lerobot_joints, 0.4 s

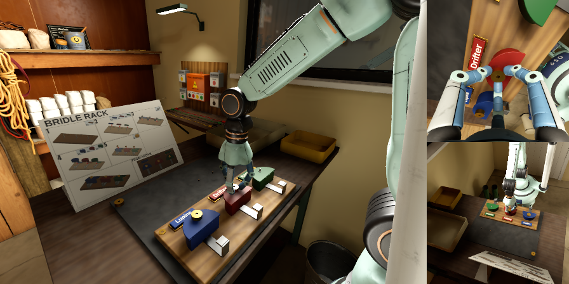R joints -15 -5 126 -4 48 -165, 315 85 90, 0 0 -100, -100 -6 0, 25, tips 0 -20 147, 17 10 147, -18 11 147. Torso joints 132. Base. Camera -48 410 446, 75 -52 -41, -56 -83 0
{"j1.pos": -15.4, "j2.pos": -4.9, "j3.pos": 125.7, "j4.pos": -4.2, "j5.pos": 48.2, "j6.pos": -165.4, "grip.pos": 17, "thumb_x.pos": 0.0, "thumb_y.pos": -20.4, "thumb_z.pos": 146.9, "index_x.pos": 17.3, "index_y.pos": 10.2, "index_z.pos": 147.3, "middle_x.pos": -17.8, "middle_y.pos": 10.8, "middle_z.pos": 147.1, "t1.pos": 131.9, "forward.pos": 0.0, "left.pos": 0.0, "turn_left.pos": 0.0}

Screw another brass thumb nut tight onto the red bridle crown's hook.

{"j1.pos": -15.2, "j2.pos": -4.9, "j3.pos": 125.8, "j4.pos": -3.9, "j5.pos": 48.0, "j6.pos": -119.6, "grip.pos": 5, "thumb_x.pos": 0.0, "thumb_y.pos": -13.0, "thumb_z.pos": 143.8, "index_x.pos": 7.3, "index_y.pos": 4.7, "index_z.pos": 142.4, "middle_x.pos": -7.8, "middle_y.pos": 4.7, "middle_z.pos": 142.2, "t1.pos": 131.9, "forward.pos": -0.1, "left.pos": 0.1, "turn_left.pos": 0.0}
